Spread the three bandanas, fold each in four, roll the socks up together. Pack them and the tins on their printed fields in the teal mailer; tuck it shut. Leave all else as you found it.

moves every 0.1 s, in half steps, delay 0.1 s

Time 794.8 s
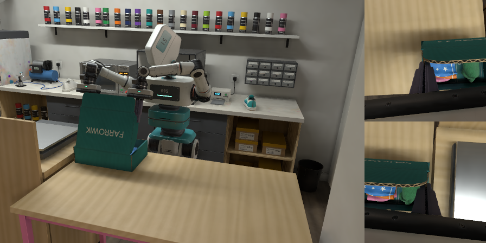C518 R373627642491594467406503533003e362574736 L447627623491594467401497517003e524559668

R494500482 L494500482 B491500500
R496500485 L496500485 B492500500
R496500488 L496500488 B493500500
R497500490 L497500490 B494500500
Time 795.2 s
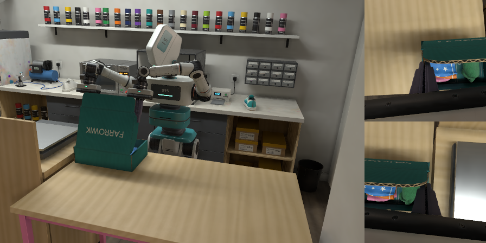C518 R373627642491594467406503533003e364574737 L447627623491594467401497517003e523561671

R498500491 L497500492 B496500500
R498500494 L498500494 B497500500
hold
hold
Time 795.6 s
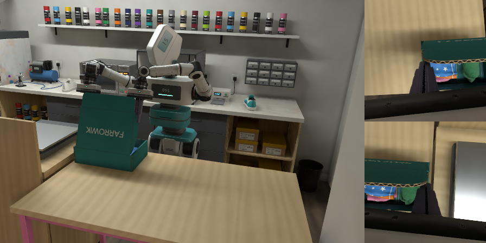C518 R373627642491594467406503533003e366574737 L447627623491594467401497517003e523562672

hold
hold
R501502502497500500500 L500502503497500500500
R502506506496500501500 L502506506496500501500
R502508506494500502500 L502506506494500502500
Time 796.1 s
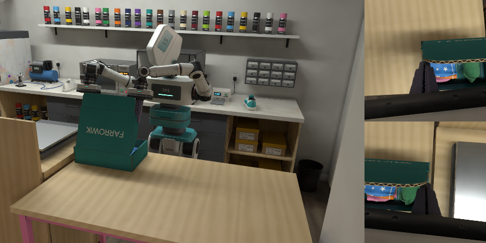C518 R373627642491594466406503533003e366574738 L447627623491594466401497517003e523562673

R502508506494500502500 L502506506494500502500
R502508506493500500500 L502506506494500502500
R502508506493500500500 L502506506494500502500
R500508507494500502500 L501506504494498502500
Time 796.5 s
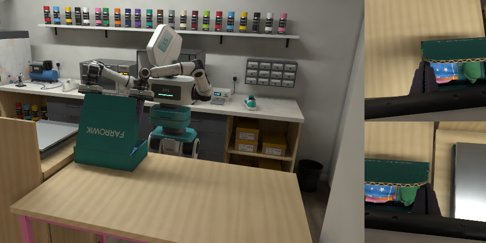C518 R373628644490592461405503533003e363575742 L447629625490591461402497518003e525560673

R499508506494500502500 L501506504494498502500
R502508506493500500500 L500506507494500502500
R502508506 L500506507494500502500
R502508506496500501500 L500506507496500501500
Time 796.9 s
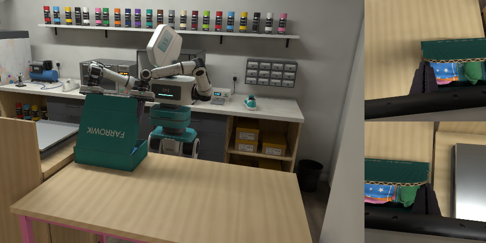C518 R373630645489589457405504532003e361577746 L448630626489589456402496517003e527558674

R500508507494500502500 L502506506494500502500
R500510507493500500500 L502508506494500502500
R502508506494500499500 L500506507496500501500
R502508506494502499500 L500506507496500501500
